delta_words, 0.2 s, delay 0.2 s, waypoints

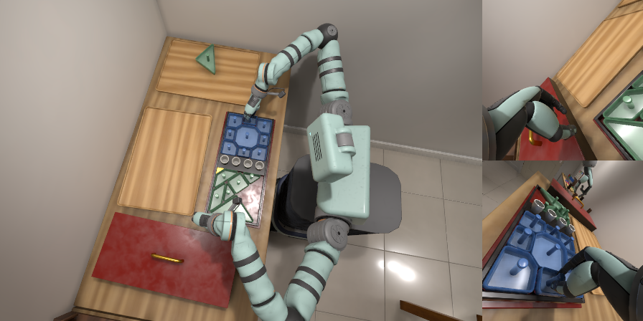R 68 923 495, -1 100 -1, -65 -2 -76, 2, tips 13 29 104, 13 50 105, 6 38 54. L -94 850 69, 0 100 0, 98 0 -18, 14, tips 12 -21 105, 13 -58 105, 5 -37 62. Base. Camera 978, 3 95 31, 100 -3 0

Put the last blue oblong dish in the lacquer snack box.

R down 12 close 2t501506498i501494498m500500500 L right 0t500500500i499500501m500500500 B500500500
